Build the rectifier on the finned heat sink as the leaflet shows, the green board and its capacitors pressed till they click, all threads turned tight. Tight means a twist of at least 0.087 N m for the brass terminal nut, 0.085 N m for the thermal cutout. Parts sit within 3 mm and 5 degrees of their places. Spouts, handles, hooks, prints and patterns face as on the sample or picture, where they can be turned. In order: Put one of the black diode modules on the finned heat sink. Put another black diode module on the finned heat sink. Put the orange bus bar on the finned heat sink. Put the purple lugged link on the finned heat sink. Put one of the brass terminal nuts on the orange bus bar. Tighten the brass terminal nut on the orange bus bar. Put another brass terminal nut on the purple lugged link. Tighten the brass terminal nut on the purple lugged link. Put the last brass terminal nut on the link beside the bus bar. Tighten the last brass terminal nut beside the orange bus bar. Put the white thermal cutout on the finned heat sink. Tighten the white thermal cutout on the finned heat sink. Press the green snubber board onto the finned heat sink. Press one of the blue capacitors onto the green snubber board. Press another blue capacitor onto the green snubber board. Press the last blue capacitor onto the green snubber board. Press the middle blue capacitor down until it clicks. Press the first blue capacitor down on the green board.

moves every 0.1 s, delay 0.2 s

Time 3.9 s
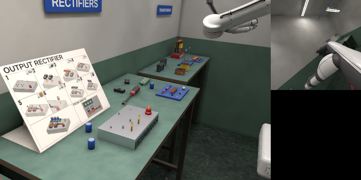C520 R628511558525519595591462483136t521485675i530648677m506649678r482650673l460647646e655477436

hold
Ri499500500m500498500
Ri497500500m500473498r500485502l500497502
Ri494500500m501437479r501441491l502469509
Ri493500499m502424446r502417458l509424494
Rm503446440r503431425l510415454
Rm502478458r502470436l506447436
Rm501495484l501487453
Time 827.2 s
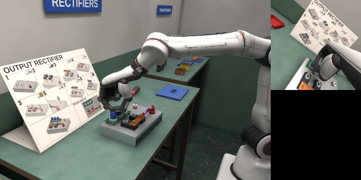C520 R485595443499600500409499541000t523559653i527573654m509564590r486560581l469559573e621530446

R503521500
R503524500
R504527500
R504529501
R503530501
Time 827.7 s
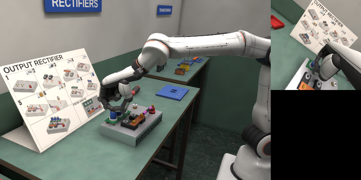C520 R485596443498600500409498541000t523559652i527573653m509564589r486561580l469559573e621530446

Rt505522489
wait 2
R503524500
R502519500
R502512500
R502506500
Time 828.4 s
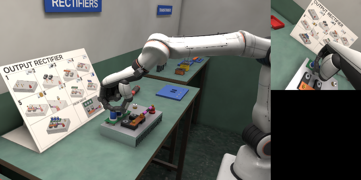C520 R485596443498600499409498541000t523559652i527574653m509564589r486561580l469559573e621530446

R501501501
R501496501
R501493501t503512493i502489493m500500503r500499502l501499502
R501491500t501493499i499508500m500499506r500499505l501499503
R501492500t501480503i497521502m500496511r500495510l501497510
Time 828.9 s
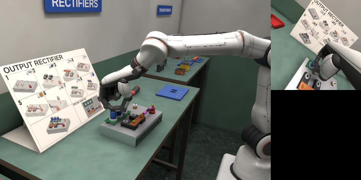C520 R485594443500600500409500541000t523559653i527573655m509564589r486561580l469559573e620530446

R501494501t500479502i497522502m499499512r500497511
R501497501m499500508
Rm500501505r500500503l500500503
Rr500501502
Rl501499501
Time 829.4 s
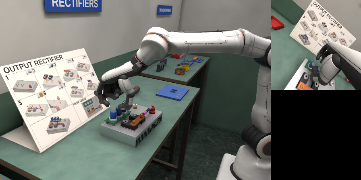C520 R485592443500600500409500541019t524538655i524596656m509562604r486557592l469556583e620530446

Rt500501500i500499500r500500501
R501503500500502500500
R500506500500503500500
R500510499500504500500
R500510500500504500500
R501509500
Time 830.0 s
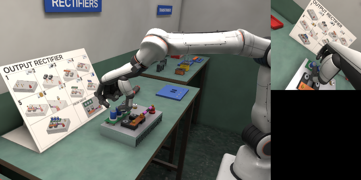C520 R485593443500600500410500543019t524538654i524595656m509562605r486557594l470555584e620530445

R501507500
R501505500
R501503501
hold
hold
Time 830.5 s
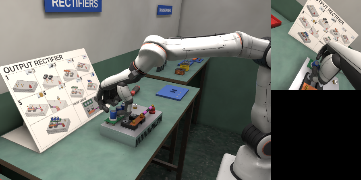C520 R484598443501600500411501546019t524538654i524595656m509562605r486557594l470555584e619530445

Rt500502500i500498500
Rt501504500i501496500
Ri501495500
Rt500503500i500495500
Rt500502500i500496500
Rt500502500i500496500
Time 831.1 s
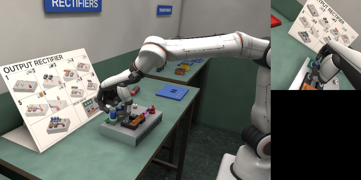C520 R484598443501600500411500546014t524541655i525592656m509562605r486557594l470555584e619530445

Rt500503500i500495500
Rt500503500
Rt500499500i500499500
Rt500501498i500498498m500500498r500501498l500501499
Rt501504498i501496498m500499495r500500496l501500496
Rr500500496l501501496
Rt501505499i501495498m500500495r500500496l501501496
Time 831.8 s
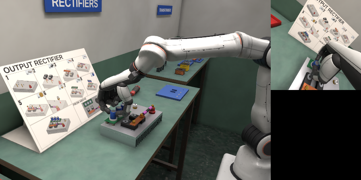C520 R484598443501600500411500546009t524543655i525587657m509562605r486557594l470555584e619530445

Rm500500495r500500496l501501496
Rr500500496
Ri501495498m500500496r500501496l500501497
Rm500500496r500501496l500501497
hold
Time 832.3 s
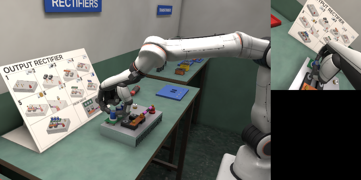C520 R484598443501600500411500546007t525545654i525586656m509561597r486557587l471557578e619530445

R501498500m500501496r499501496l500501497
R501497500
hold
Rm500502498r500502499l500501499
hold
